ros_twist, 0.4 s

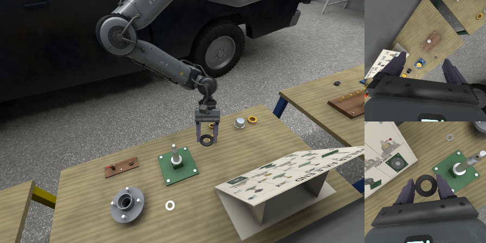R 258 -398 155, 45 -38 -81, -65 -76 0, 56. L 518 386 634, 18 -10 -98, -94 -31 -14, 94. Base. Camera 545 -673 696, -58 34 -74, 58 81 -8

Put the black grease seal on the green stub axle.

right_twist: {linear: {x: -0.073, y: -0.187, z: 0.103}, angular: {x: 0.00, y: -0.01, z: -0.48}}
right_gripper: {position: 0.042}
left_twist: {linear: {x: 0.000, y: 0.000, z: 0.000}, angular: {x: 0.00, y: 0.00, z: 0.00}}
left_gripper: {position: 0.094}
cmd_vel: {linear: {x: 0.000, y: 0.000}, angular: {z: 0.000}}
